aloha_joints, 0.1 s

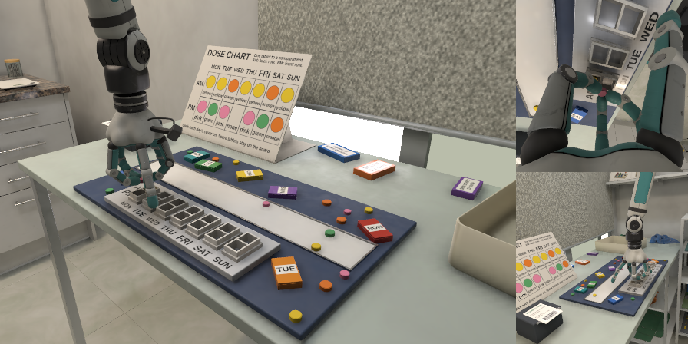R joints -29 47 118 0 15 -118, 437 206 62, 0 0 -100, -83 56 0, 10, tips 0 -14 132, 101 -33 139, 8 11 132, -7 10 132, -98 -32 140. Torso joints 896. Base. Camera 151 -470 383, 61 69 -40, 75 -66 -1
[-0.498, 0.821, 2.059, 0.002, 0.258, -2.051, 0.07, 0.000, -0.014, 0.132, 0.101, -0.033, 0.139, 0.008, 0.011, 0.132, -0.007, 0.010, 0.132, -0.098, -0.032, 0.140, 0.896, 0.000, 0.000, 0.000]

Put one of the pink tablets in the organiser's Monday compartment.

[-0.503, 0.855, 2.066, 0.008, 0.222, -2.052, 0.04, 0.000, -0.013, 0.130, 0.101, -0.033, 0.139, 0.007, 0.010, 0.130, -0.006, 0.009, 0.130, -0.098, -0.031, 0.140, 0.896, 0.000, 0.000, 0.000]
